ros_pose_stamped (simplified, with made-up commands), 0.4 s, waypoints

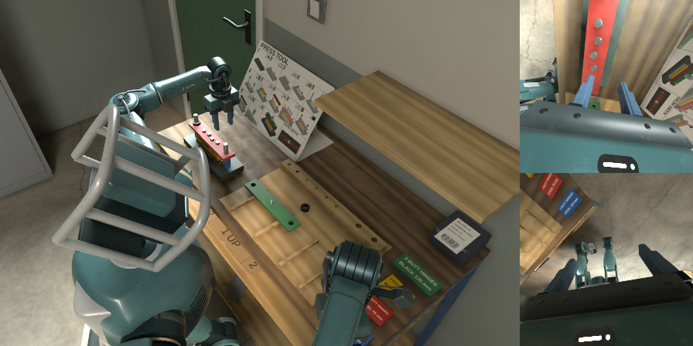R 375 -181 337, 0 0 -100, 0 -100 0, 110. L 230 643 169, 1 0 -100, 88 47 1, 44. Base. Camera 194 -481 1055, 10 70 -71, 99 -14 0
right_pose: {position: {x: 0.3748, y: -0.1814, z: 0.3367}, orientation: {x: 1.000, y: 0.000, z: 0.000, w: 0.001}}
right_gripper: {position: 0.1100}
left_pose: {position: {x: 0.2303, y: 0.6427, z: 0.1694}, orientation: {x: 0.515, y: 0.857, z: 0.003, w: 0.002}}
left_gripper: {position: 0.0437}
base: {forward: 0.0000, left: 0.0000, turn_left: 0.000}

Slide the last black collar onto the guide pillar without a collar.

right_pose: {position: {x: 0.3747, y: -0.1814, z: 0.3369}, orientation: {x: 1.000, y: 0.000, z: 0.000, w: 0.000}}
left_pose: {position: {x: 0.3301, y: 0.5239, z: 0.1486}, orientation: {x: 0.515, y: 0.857, z: 0.002, w: 0.003}}
base: {forward: -0.0001, left: 0.0002, turn_left: 0.000}
